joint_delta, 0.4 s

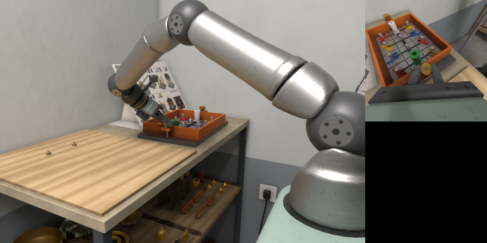R joints 10 56 -9 68 -42 75 -59, 587 -321 74, -38 -67 -64, -87 49 1, 28. Torso joints 476. Base. Camera 52 559 328, 46 -86 -24, -88 -47 1

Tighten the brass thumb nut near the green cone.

R545644493203615761546473 B500500500
